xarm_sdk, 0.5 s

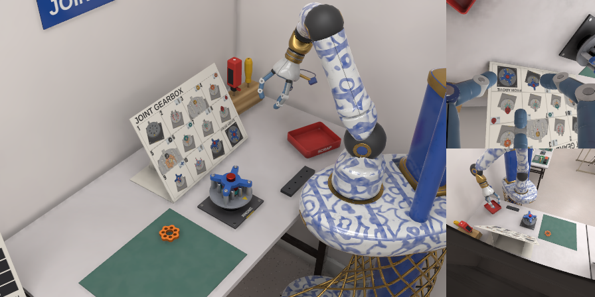R 211 -365 205, 41 9 -91, 76 52 39, 60, tips 0 -42 147, 31 18 146, -31 18 146. Base. Camera 663 1025 1148, -16 -77 -62, -98 20 0
arm.set_servo_cartesian([210.7, -364.6, 205.3, 156.5, 8.4, 120.9])
arm.set_gripper_position(360)
arm.move_thumb(0.0, -42.1, 146.6)
arm.move_index(31.3, 18.1, 146.0)
arm.move_middle(-31.3, 18.1, 146.0)
base.move(0.0, 0.0, 0.0)

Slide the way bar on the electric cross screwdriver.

arm.set_servo_cartesian([217.2, -415.2, 170.3, 147.9, 5.8, 100.2])
arm.set_gripper_position(394)
arm.move_thumb(0.0, -40.8, 146.9)
arm.move_index(35.3, 20.9, 147.1)
arm.move_middle(-35.3, 20.7, 146.9)
base.move(0.0, -0.2, 0.0)
